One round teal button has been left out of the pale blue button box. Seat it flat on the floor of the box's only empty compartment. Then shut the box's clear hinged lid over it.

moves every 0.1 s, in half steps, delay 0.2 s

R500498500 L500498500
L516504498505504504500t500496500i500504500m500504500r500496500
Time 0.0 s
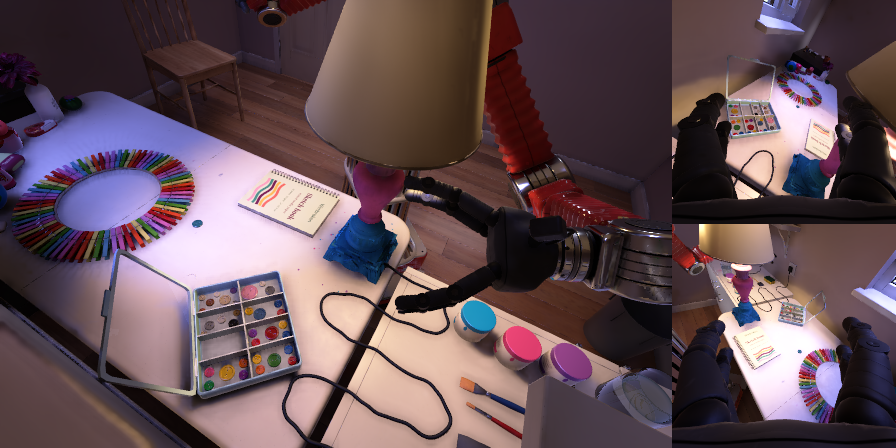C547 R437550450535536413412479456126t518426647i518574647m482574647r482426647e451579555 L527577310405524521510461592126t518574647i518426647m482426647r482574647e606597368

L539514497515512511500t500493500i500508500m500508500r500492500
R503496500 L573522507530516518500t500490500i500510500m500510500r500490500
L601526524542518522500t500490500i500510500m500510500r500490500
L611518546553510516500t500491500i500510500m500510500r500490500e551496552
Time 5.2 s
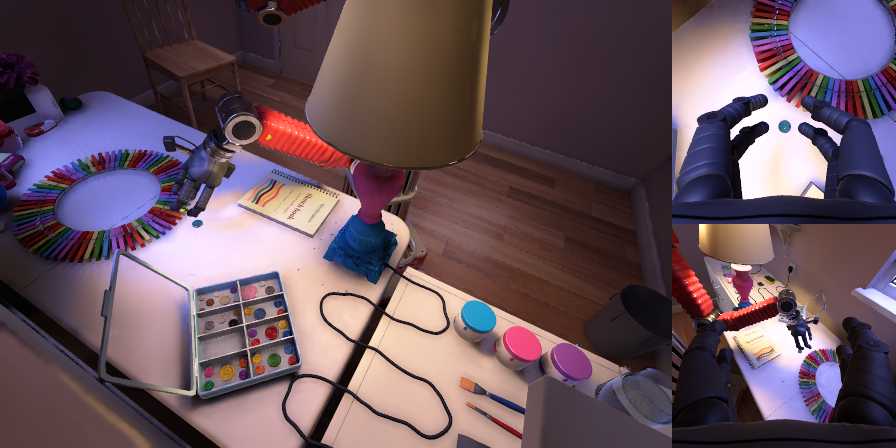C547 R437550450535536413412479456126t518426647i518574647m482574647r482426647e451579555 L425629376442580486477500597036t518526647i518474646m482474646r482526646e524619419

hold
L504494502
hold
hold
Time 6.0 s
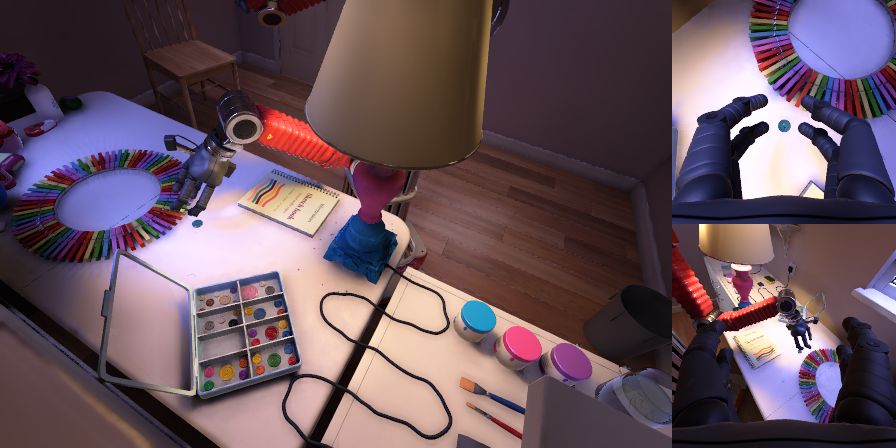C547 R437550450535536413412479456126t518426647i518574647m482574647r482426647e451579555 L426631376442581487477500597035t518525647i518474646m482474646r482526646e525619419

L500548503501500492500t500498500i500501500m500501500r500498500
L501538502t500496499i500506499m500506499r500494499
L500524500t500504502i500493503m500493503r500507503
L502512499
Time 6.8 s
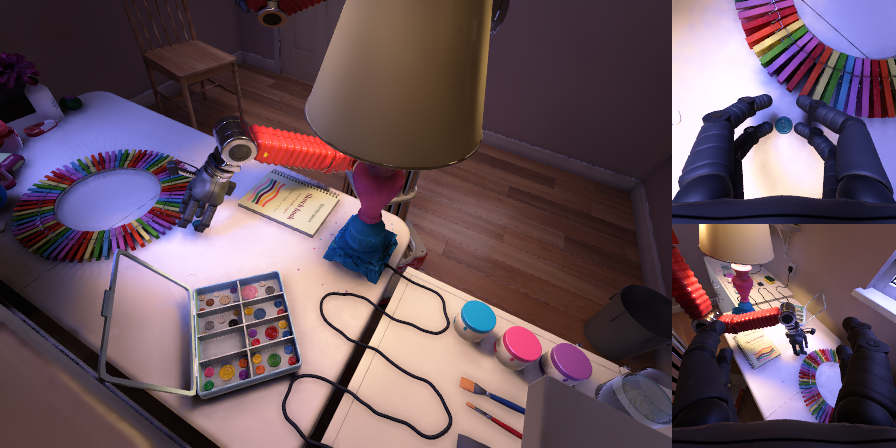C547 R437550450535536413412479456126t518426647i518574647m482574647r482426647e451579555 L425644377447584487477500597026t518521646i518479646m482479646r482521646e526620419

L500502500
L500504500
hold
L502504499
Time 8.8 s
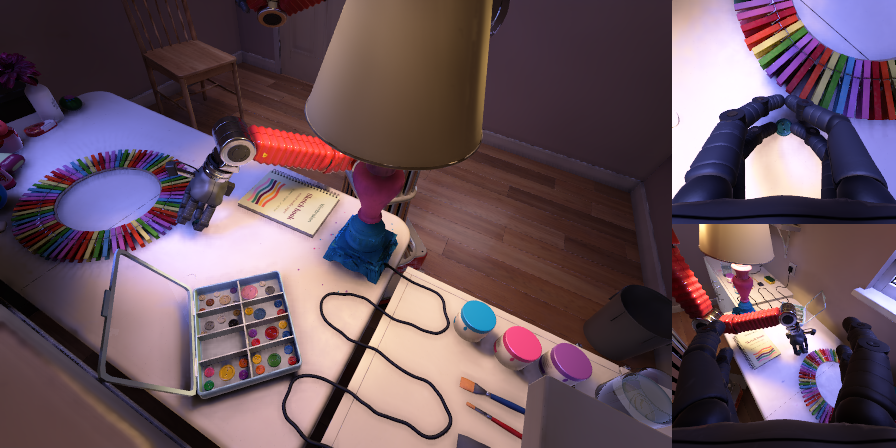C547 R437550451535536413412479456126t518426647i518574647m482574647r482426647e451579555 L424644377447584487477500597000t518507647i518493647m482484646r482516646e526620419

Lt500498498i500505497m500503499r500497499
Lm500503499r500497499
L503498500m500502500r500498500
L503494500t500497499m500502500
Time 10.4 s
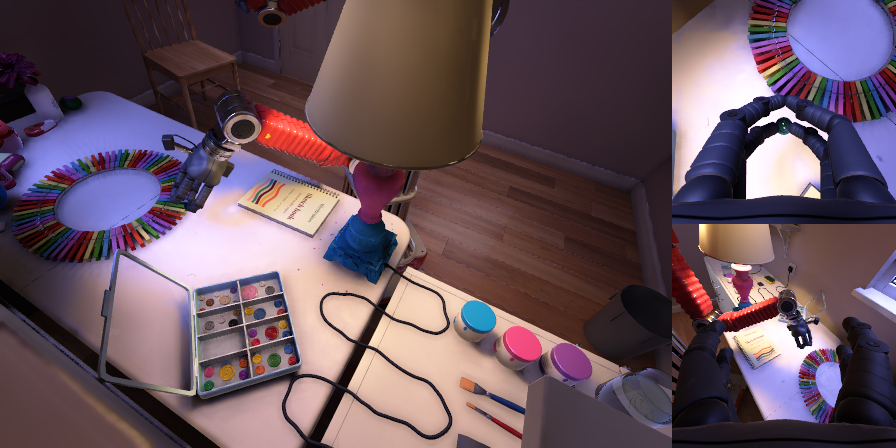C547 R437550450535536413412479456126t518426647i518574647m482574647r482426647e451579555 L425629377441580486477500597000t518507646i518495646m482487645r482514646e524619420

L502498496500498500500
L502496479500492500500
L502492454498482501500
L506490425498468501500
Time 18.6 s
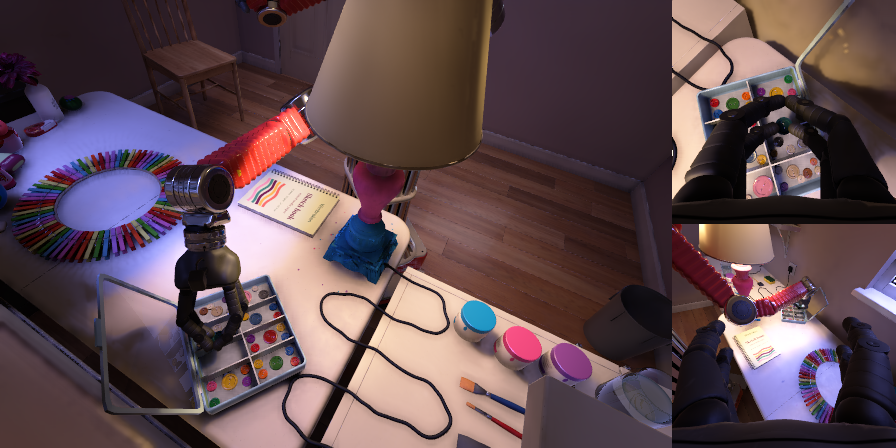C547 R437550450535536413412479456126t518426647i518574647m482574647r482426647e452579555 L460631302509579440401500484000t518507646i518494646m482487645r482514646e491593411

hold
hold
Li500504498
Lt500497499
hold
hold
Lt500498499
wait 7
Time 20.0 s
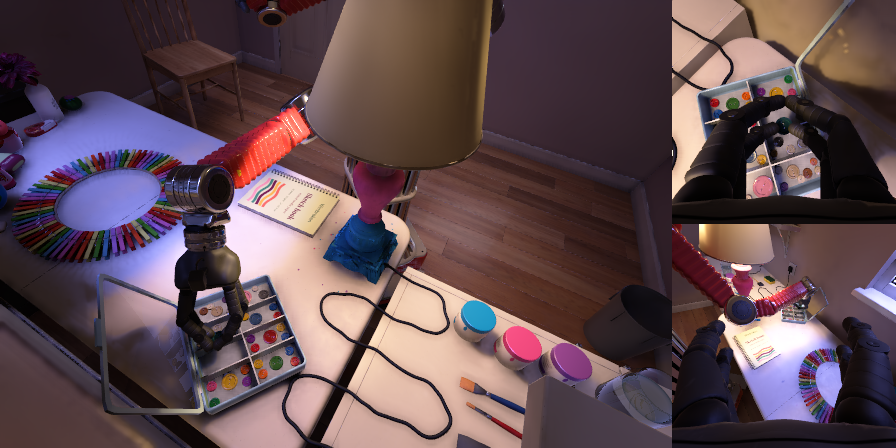C547 R437550450535536413412479456126t518426647i518574647m482574647r482426647e452579555 L460631302509579440401500484000t518507646i518494646m482487645r482514646e491593411

hold
hold
hold
hold
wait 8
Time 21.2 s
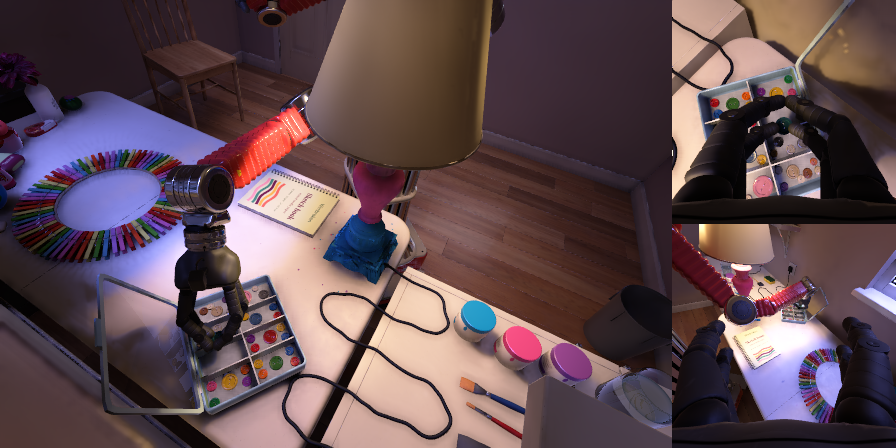C547 R437550450535536413412479456126t518426647i518574647m482574647r482426647e452579555 L460631302509579440401500484000t518507646i518494646m482487645r482514646e491593411

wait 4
L503496500500498500500
L507496495499496498500e493492497
L512494486499492498500e487484495
L518492480497488500500e481474494
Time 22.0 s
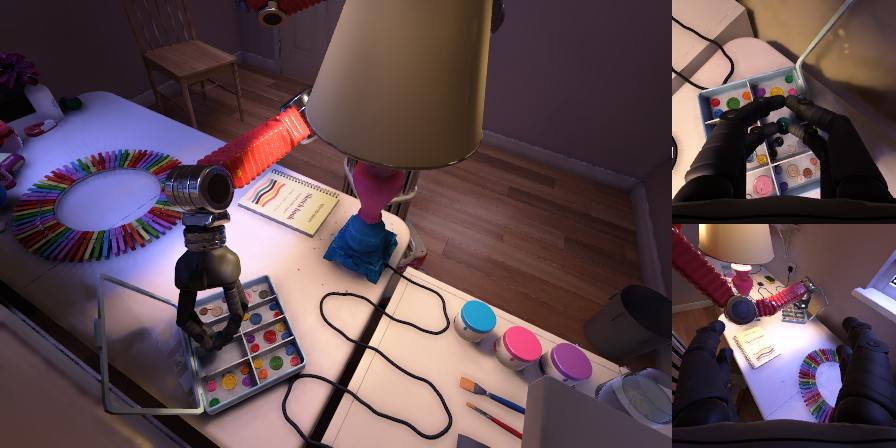C547 R437550450535536413412479456126t518426647i518574647m482574647r482426647e452579555 L461631301510579440401500483000t518507646i518494646m482487645r482514646e491592410

L523490477497486500500e475464493
L522494479497486500500e473456492
L517496483497486500500e471450494
L509498489497488500500i500503499e471446494
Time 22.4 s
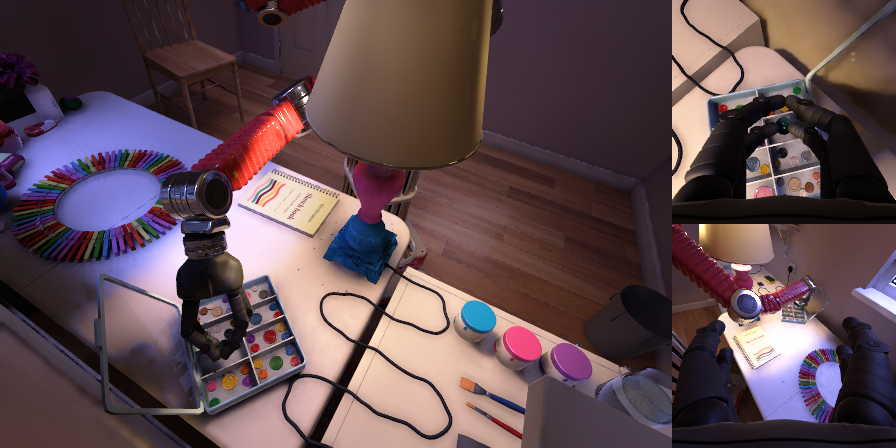C547 R437550450535536413412479456126t518426647i518574647m482574647r482426647e451579555 L465630297517578440404500474000t518507646i518495646m482487645r482514646e486585409

L499500496499492498500e472446495
L491500501e477450495
L486500505500498500500e480456497
L485498506501500502500e486462498
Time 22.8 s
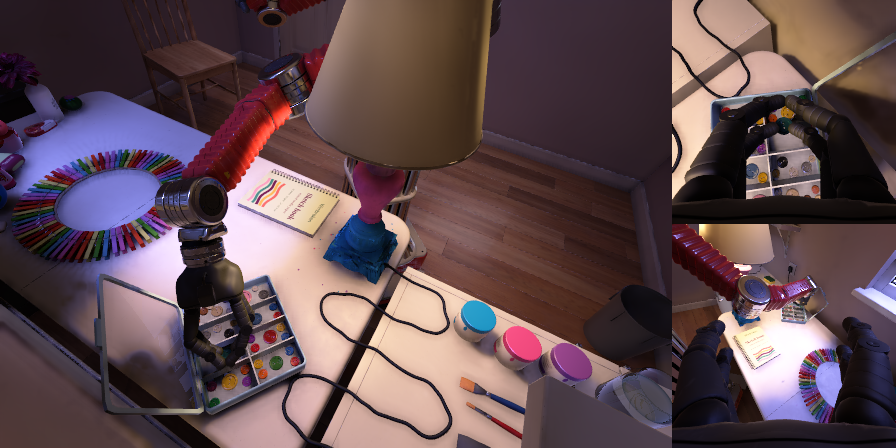C547 R437550450535536413412479456126t518426647i518574647m482574647r482426647e451579555 L465631295521577440405501468000t518507646i518494646m482487645r482514646e480574408

L487500506e490474497
L493496505e494486499
L500498503e497496500
hold
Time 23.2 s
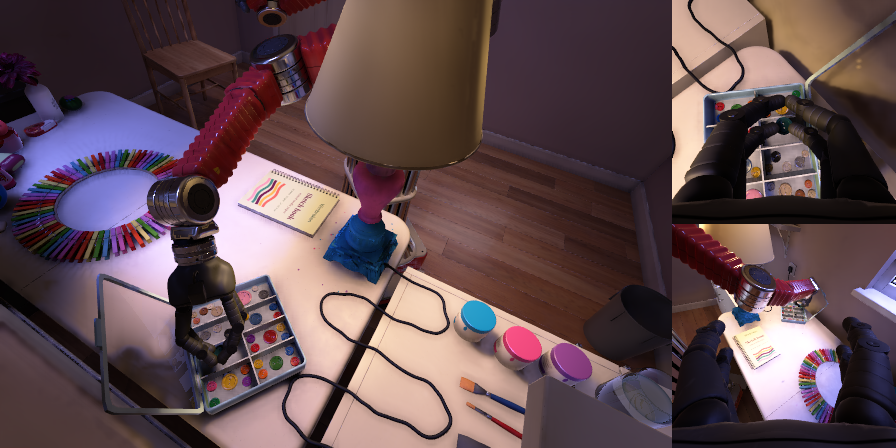C547 R437550450535536413412479456126t518426647i518574647m482574647r482426647e451579555 L462631296520578440405500468000t518507646i518494646m482487645r482514646e478568407

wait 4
Li500504498
hold
hold
hold
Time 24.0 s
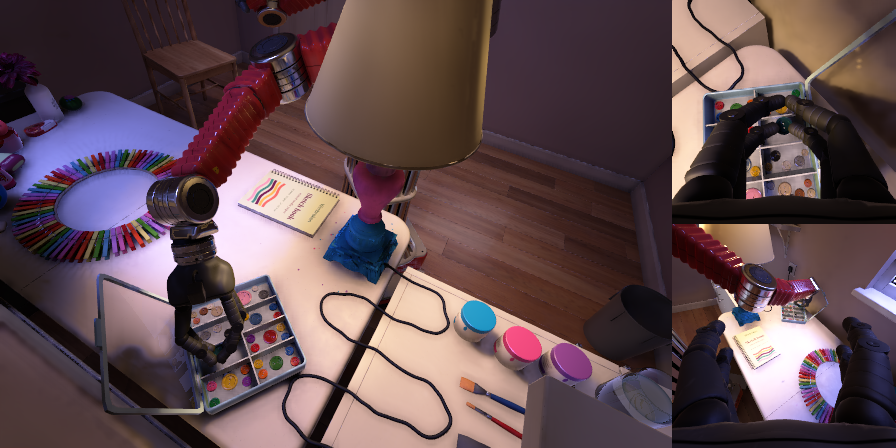C547 R437550450535536413412479456126t518426647i518574647m482574647r482426647e451579555 L462631296520578440405500468000t518507646i518495646m482487645r482514646e478568407

hold
L500518500i500504499
L500536500
L503542500
L503534500
L501526502
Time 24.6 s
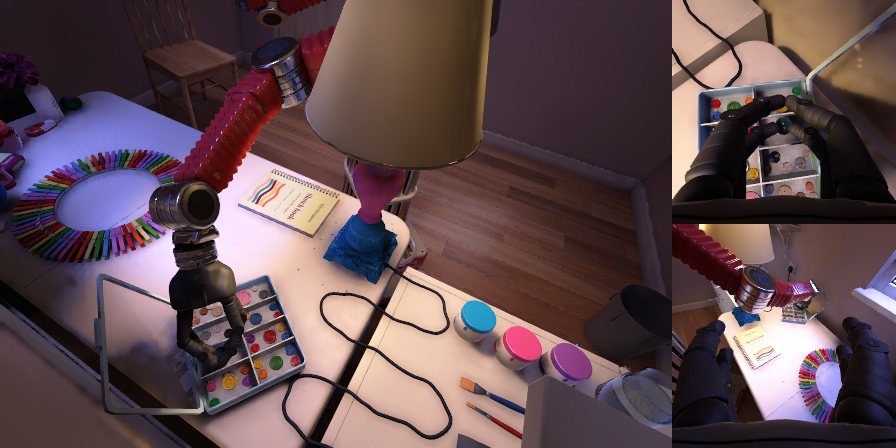C547 R437550450535536413412479456126t518426647i518574647m482574647r482426647e451579555 L462636296520578440405500468000t518508646i518495646m482487645r482514646e479571406

L500518500
L500510500
hold
hold
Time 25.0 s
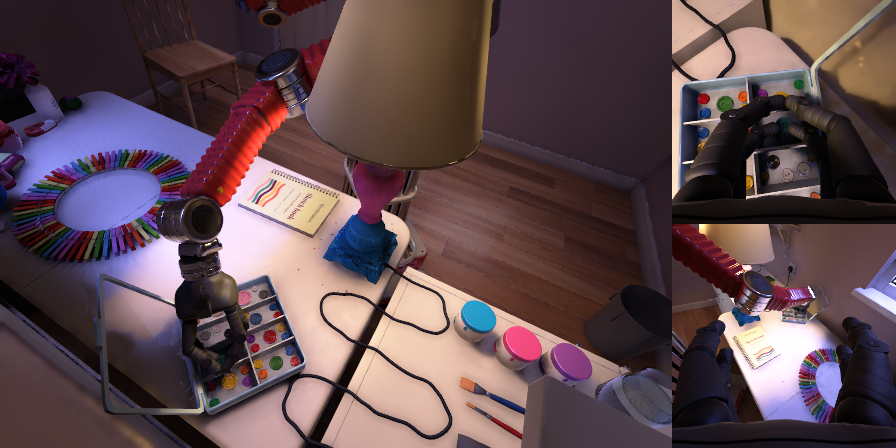C547 R437550450535536413412479456126t518426647i518574647m482574647r482426647e451579555 L462642296520578440405500468000t518508646i518495646m482487645r482514646e481574405

hold
Li500503498
Lt500501500i500500499m500501500r500499500
Lt500506500i500493500m500498500r500501500
Lt500509501i500489501m500497501r500503501
Lm500496501
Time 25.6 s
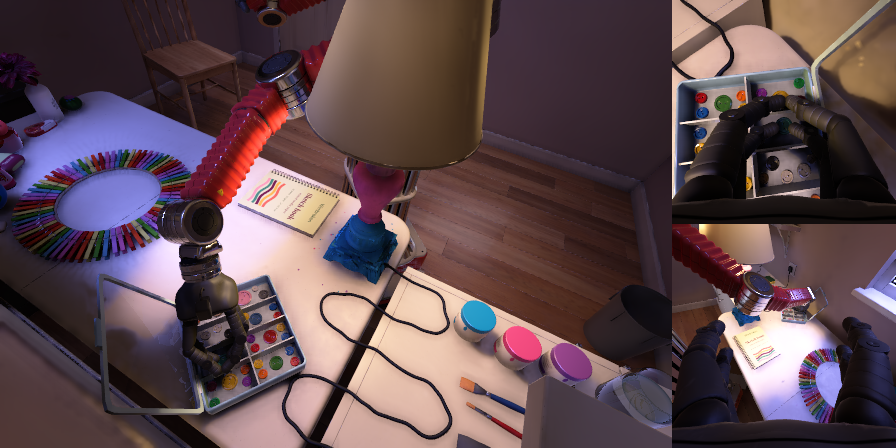C547 R437550450535536413412479456126t518426647i518574647m482574647r482426647e451579555 L462642296520578440405500468000t518509646i518493646m482487645r482514646e481574405

hold
Lt500501500m500496501
Lm500496501
hold
Lm500495502
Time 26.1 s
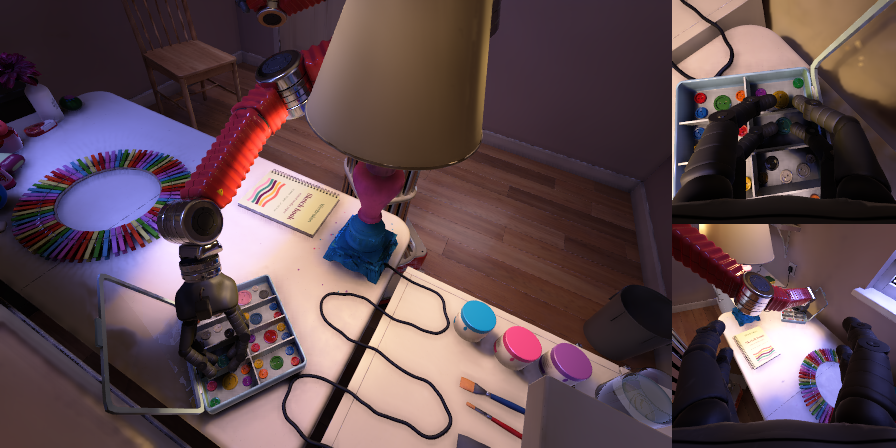C547 R437550450535536413412479456126t518426647i518574647m482574647r482426647e451579555 L462642296520578440405500468017t518516647i518483647m482484647r482515646e481574405

Lr500502500
hold
Le506512501
Lr500503501e514530502
L504498499e520542501
Lr500503501e523544498
Lm500496500r500503501e525542497
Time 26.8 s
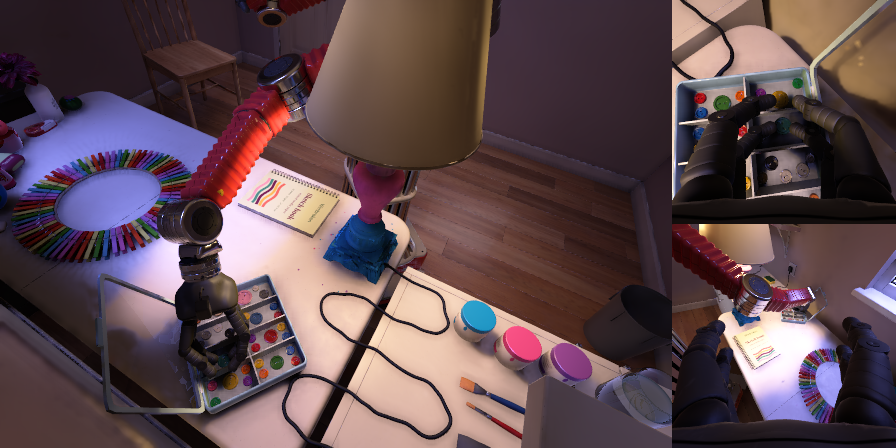C547 R437550450535536413412479456126t518426647i518574647m482574647r482426647e451579555 L462642297520578440405500468017t518516647i518483647m482484647r482515646e483579405

Le527540493
Lr500503501e527540490
Lr500503501e529538489
Le530538486
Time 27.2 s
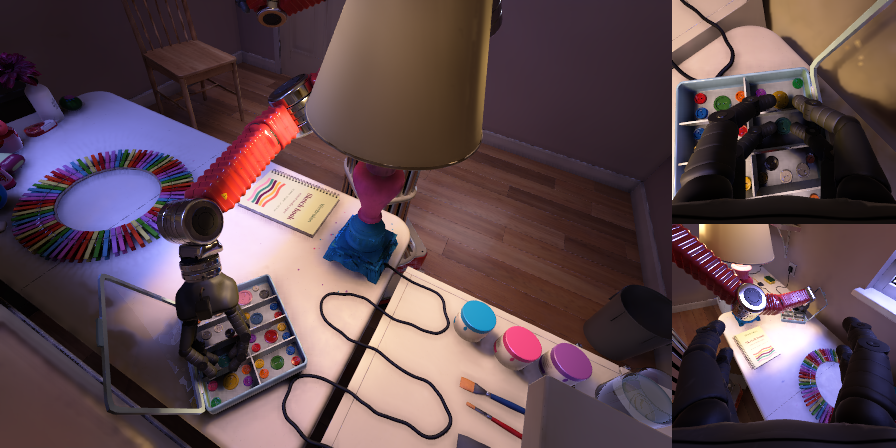C547 R437550450535536413412479456126t518426647i518574647m482574647r482426647e451579555 L462642296520578440405500468017t518516647i518483647m482484646r482516647e488588404

Le530536484
Le532534482
Lr500504501e534532478
Le534530476
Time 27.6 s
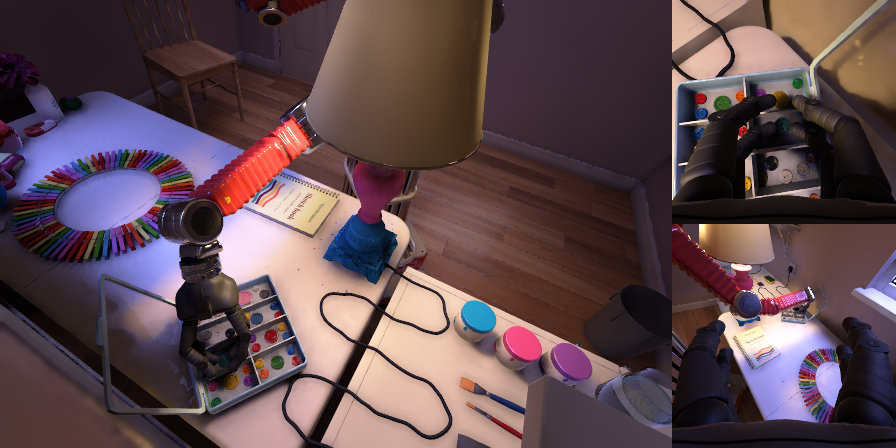C547 R437550450535536413412479456126t518426647i518574647m482574647r482426647e451579555 L462642296520578440405500468017t518516647i518483647m482484646r482516647e495595401

L501486502t500503500i500497500m500493501r500507500e525522480
L501458502t500506500i500494500m500488501r500511500e507506493
L496430501498500501500t500509500i500491500m500485500r500515499
L485412503497500500500t500508500i500492500m500493500r500508500
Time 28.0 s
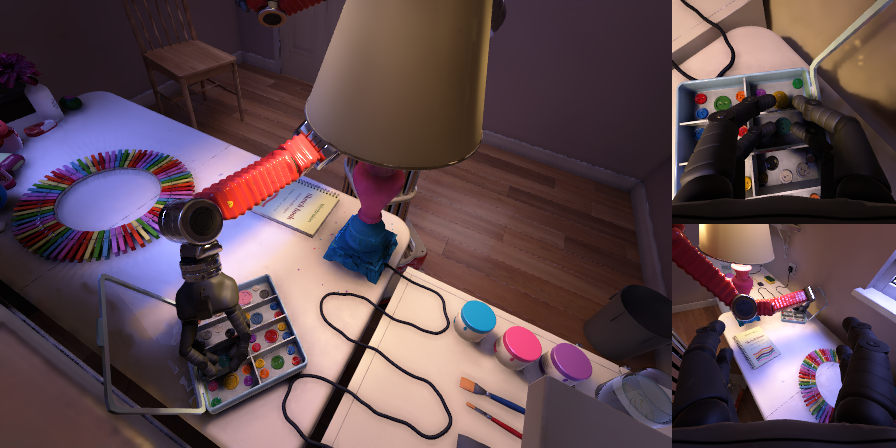C547 R437550450535536414412479456126t518426647i518574647m482574647r482426647e451579555 L462641297520578441405500468020t518518647i518482647m482480647r482519647e499599397

L473410507493502497500m500499500r500502500
L453408514485504496500m500502500r500498500
L442416519481506494500
L435416519479508495500
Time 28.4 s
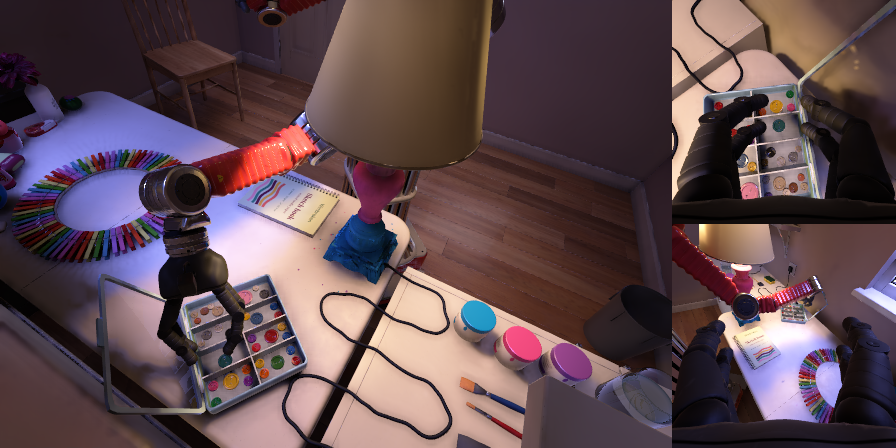C547 R437550450535536413412479456126t518426647i518574647m482574647r482426647e451579555 L456621298520574436405500470037t518527647i518474647m482472647r482528647e494594399

L434414517479508495500
L432414519479506495500
L432426514481506494500
L426446503484506494500
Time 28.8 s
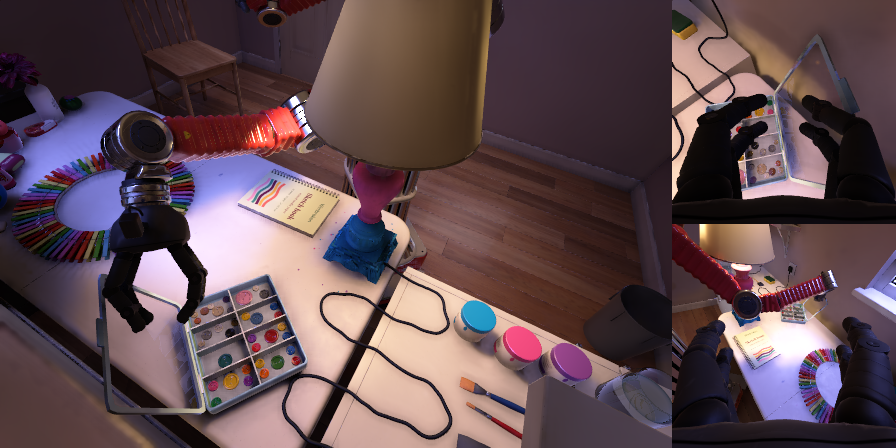C547 R437550450535536413412479456126t518426647i518574647m482574647r482426647e451579555 L444605301520564426403500474038t518527647i518473647m482472647r482528647e489587400

L434478493489504498500
L459520490
L488544496
L517542507500500503500
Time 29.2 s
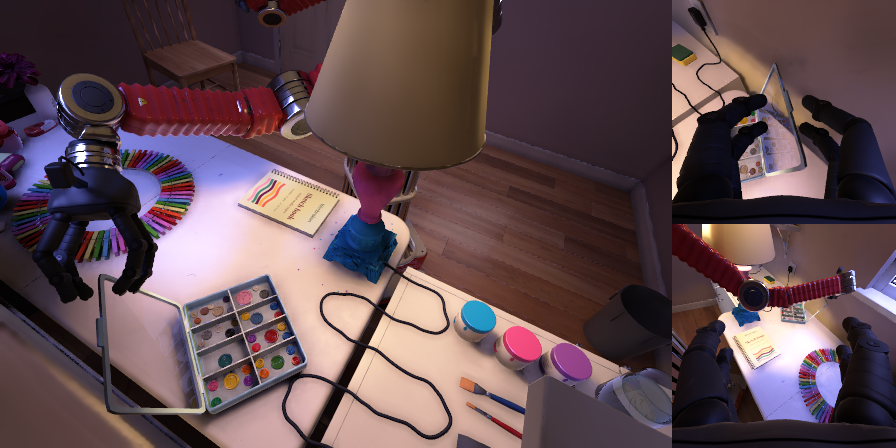C547 R437550450535536413412479456126t518426647i518574647m482574647r482426647e451579555 L429597301519555419403500477038t518527647i518473647m482472647r482528647e485578394

L536526519500498507500
L545502525503494510500
L550484526502490513500
L555480529503486518500
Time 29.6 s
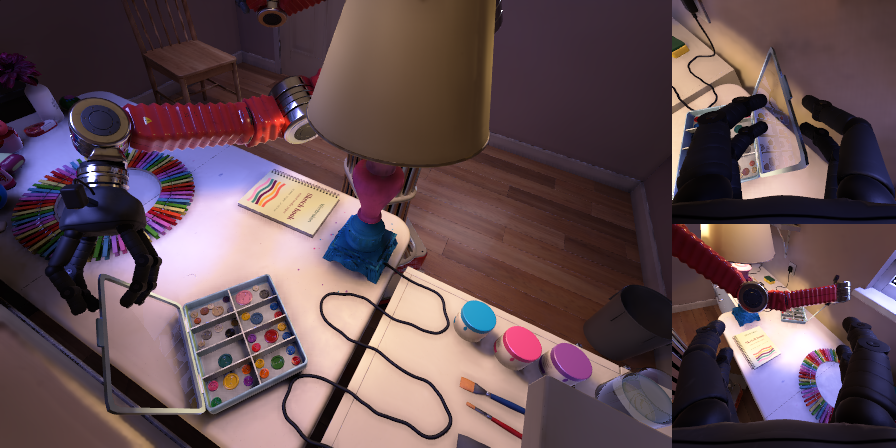C547 R437550450535536413412479456126t518426647i518574647m482574647r482426647e451579555 L433605304518556419403497476038t518527647i518473647m482472647r482528647e488586400

L560484533505484521500
L568488537506482523500e520534542
L571494538506480523500
L571502538506478525500
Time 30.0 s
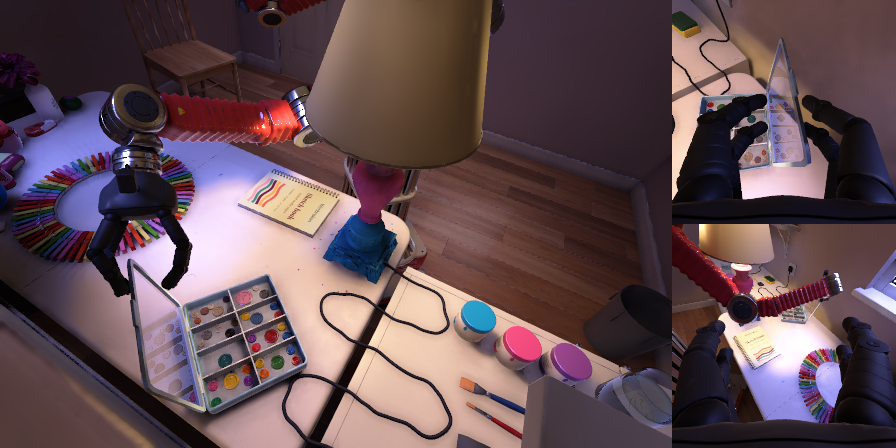C547 R437550450535536414413479456126t518426647i518574647m482574647r482426647e451579555 L445602310518561423407484466038t518527647i518473647m482472647r482528647e492593409

L568514533509476526500e523528535
L567526529510476525500e533536518
L563536524509478523500e534534517
L561546523508482519500e535532525
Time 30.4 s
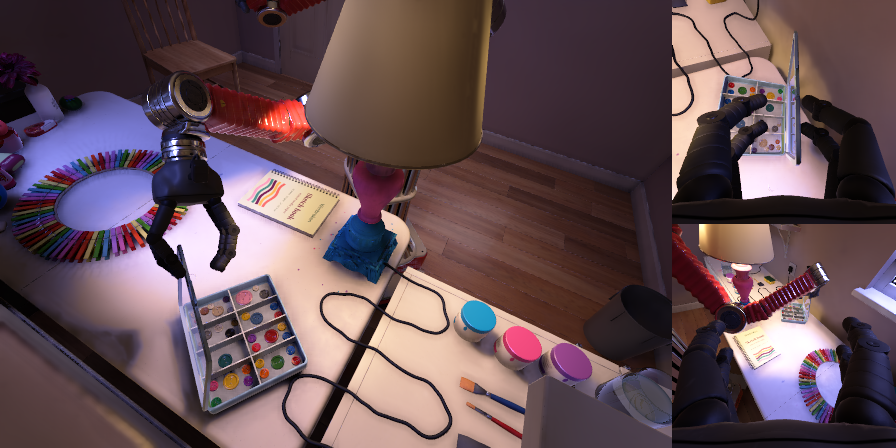C547 R437550451535536413413479456126t518426647i518574647m482574647r482426647e451579555 L459604318517569429418470451038t518527647i518473647m482472647r482527647e497600416

L553552523509486513500e542538514
L548556520509490509500e550540504
L539558514507492507500e554540496
L533556511507494507500e546532499
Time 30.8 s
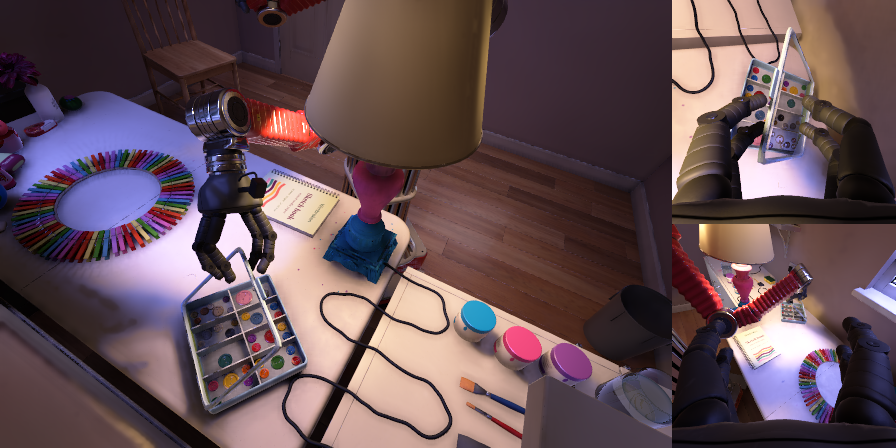C547 R437550451535536413412479456126t518426647i518574647m482574647r482426647e451579555 L471615323516575436429464440038t518527647i518473647m482472647r482527647e506608420

L527556510508494504500e537526501
L519550506508496504500e532520500
L517542507507498503500e530518498
L521532512e534518503
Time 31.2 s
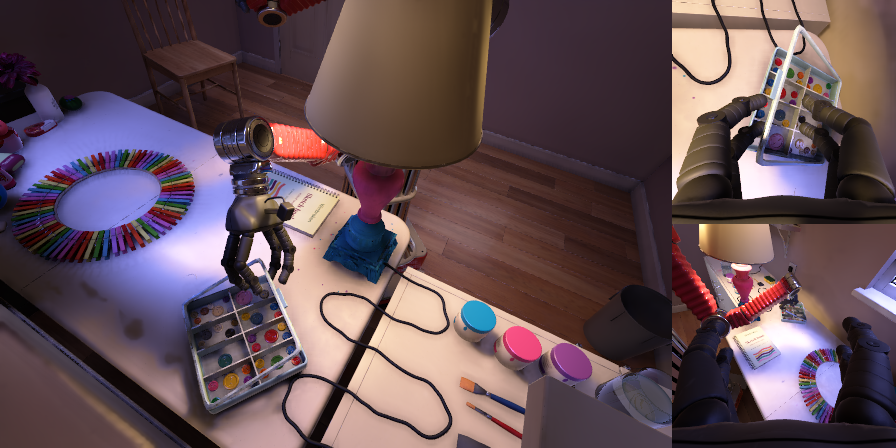C547 R437550450535536413412479456126t518426647i518574647m482574647r482426647e451579555 L477627325516579441433464435038t518527647i518473647m482472647r482527647e515614419

L526518519e535520507
L532504524501500502500e541520505
L528496522e536518502
L515494511e519508499
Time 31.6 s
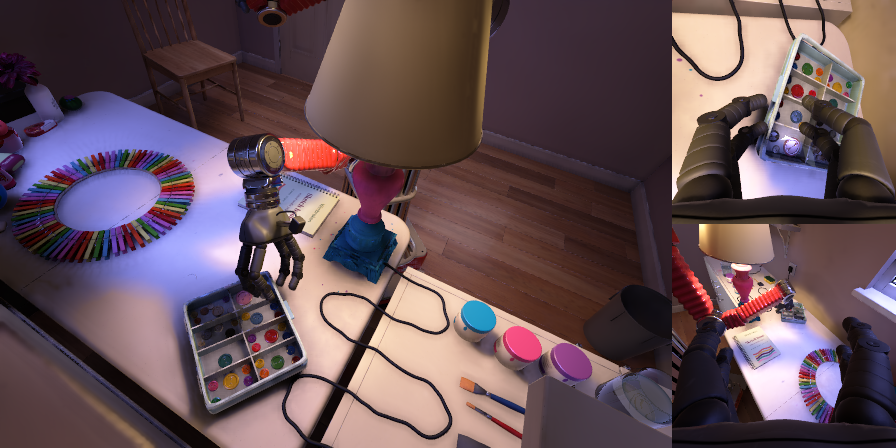C547 R437550450535536413412479456126t518426647i518574647m482574647r482426647e451579555 L483634329515581443434465433038t518527647i518473647m482472647r482527647e523618420

hold
L500496500
hold
L494488502500502497500t500503500i500497500m500498500r500502500
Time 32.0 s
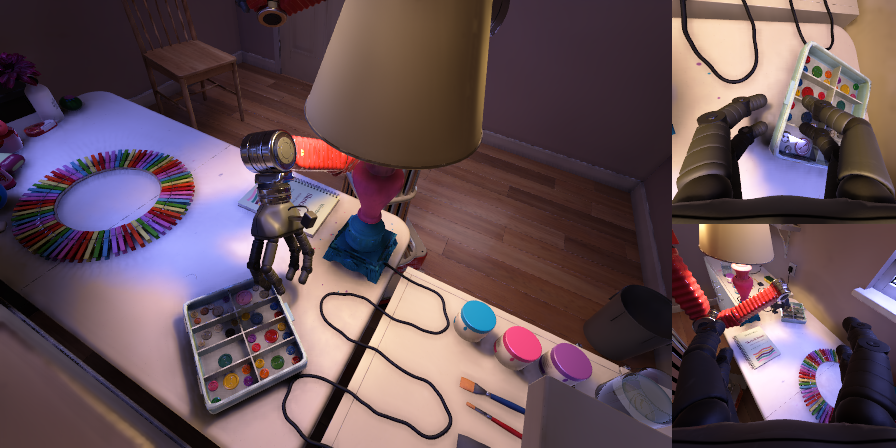C547 R437550450535536413412479456126t518426647i518574647m482574647r482426647e451579555 L485633331515581443434465433038t518527647i518473647m482472647r482527647e525619420

L481472504499506496500t500506500i500493500m500494500r500506500
L469454505497510492500t500509500i500490500m500491500r500509500
L460442506497512490500t500511500i500489500m500489500r500511500
L454434508496514488500t500510500i500489500m500489500r500511500
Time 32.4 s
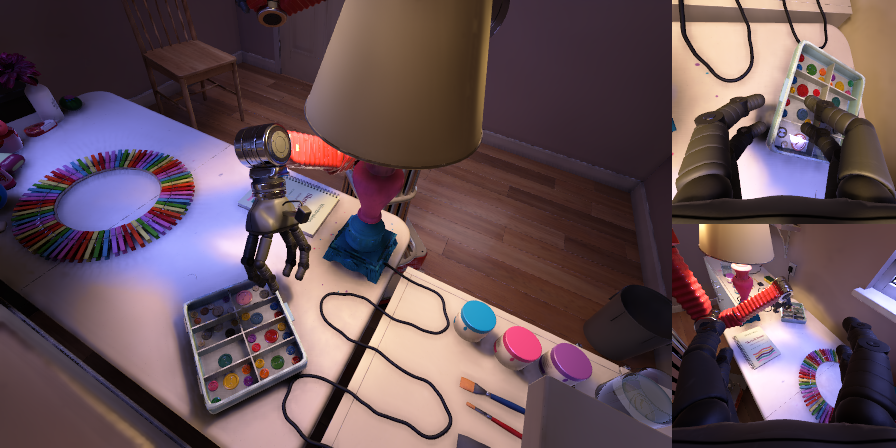C547 R437550450535536413412479456126t518426647i518574647m482574647r482426647e451579555 L480626331515579441429467437052t518534647i518466647m482466647r482534647e522618419

L451434508496514488500e446470499
L456438507497512490500e448468503
L465450505499510491500
L480466502498508494500
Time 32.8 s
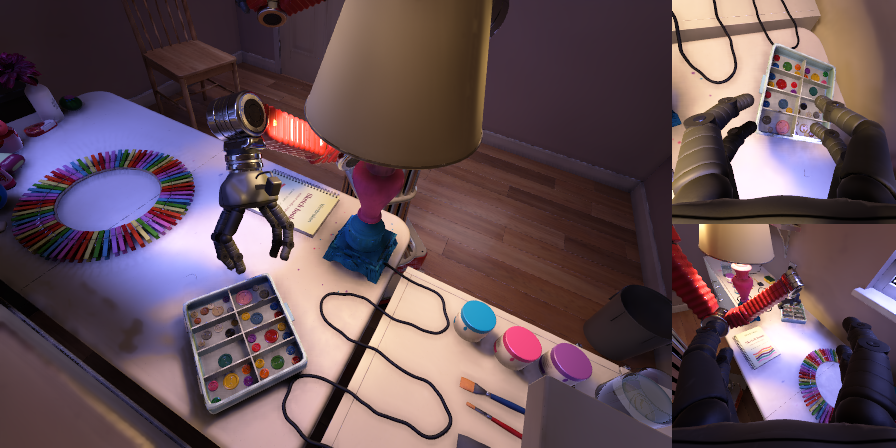C547 R437550450535536413412479456126t518426647i518574647m482574647r482426647e451579555 L471615333516577439422472444069t518542647i518457647m482457647r482542647e511612418

L491484501
hold
hold
hold
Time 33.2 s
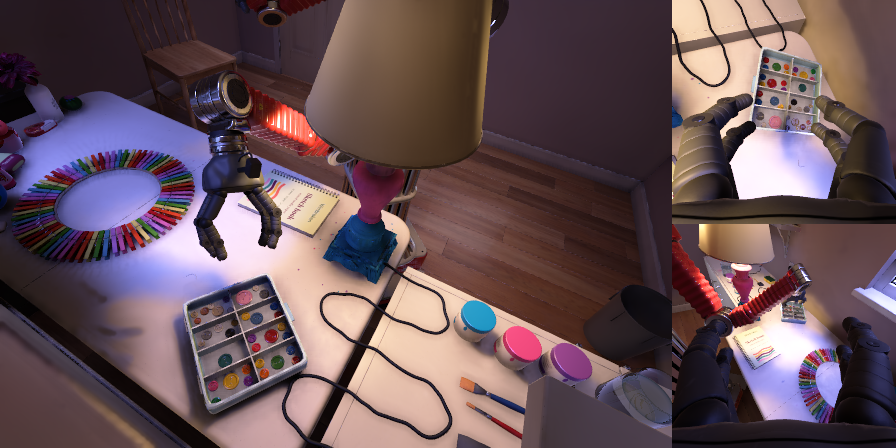C547 R437550451535536413412479456126t518426647i518574647m482574647r482426647e451579555 L468611333516576438419474447069t518542647i518457647m482457647r482543647e509610417

hold
hold
hold
hold
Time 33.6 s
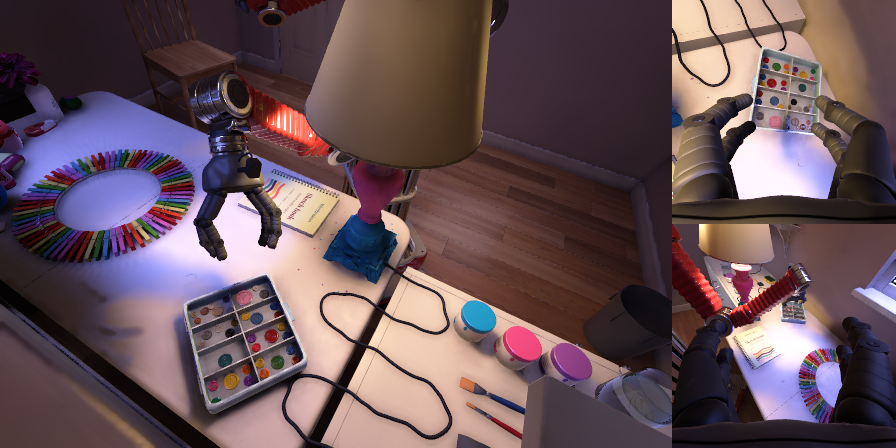C547 R437550450535536413412479456126t518426647i518574647m482574647r482426647e451579555 L468611333516576438419474447069t518542647i518457647m482457647r482543647e509610417

hold
hold
hold
hold
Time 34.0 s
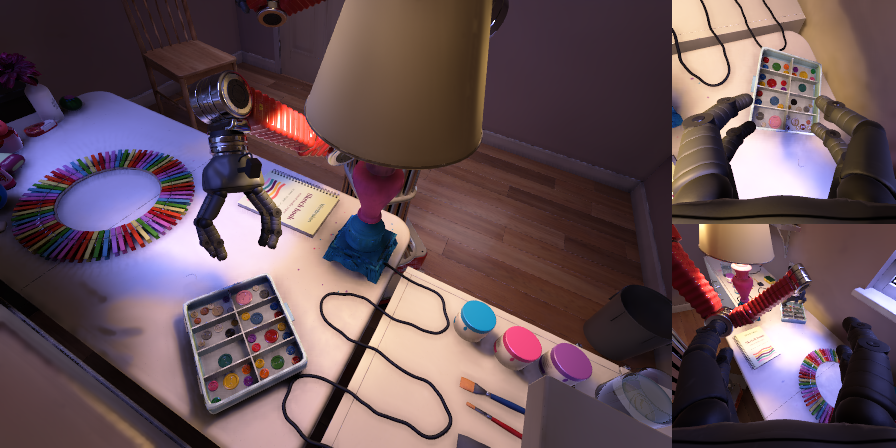C547 R437550450535536413412479456126t518426647i518574647m482574647r482426647e451579555 L468611333516576438419474447069t518542647i518457647m482457647r482543647e509610417

done
